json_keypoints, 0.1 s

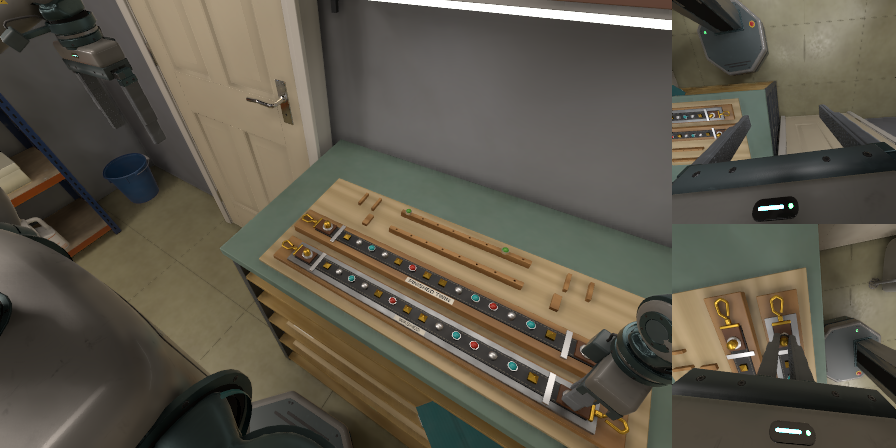R 416 -506 60, 1 0 -100, -92 38 -1, 16. L 401 397 334, 0 0 -100, 0 100 0, 128. Base. Camera 118 -285 666, 54 39 -74, 51 -86 -8
{"right": {"points": [415.5, -505.3, 179.9, 432.7, -512.5, 60.0, 399.6, -498.7, 59.8]}, "left": {"points": [401.8, 396.9, 454.0, 401.6, 470.6, 333.8, 401.3, 322.6, 334.2]}, "base": [0.0, 0.0, 0.000]}

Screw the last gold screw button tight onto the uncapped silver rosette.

{"right": {"points": [413.7, -505.6, 179.0, 423.3, -508.9, 59.0, 405.0, -501.0, 59.0]}, "left": {"points": [401.8, 397.1, 454.0, 401.6, 470.6, 333.7, 401.4, 322.6, 334.3]}, "base": [0.1, -0.1, 0.000]}
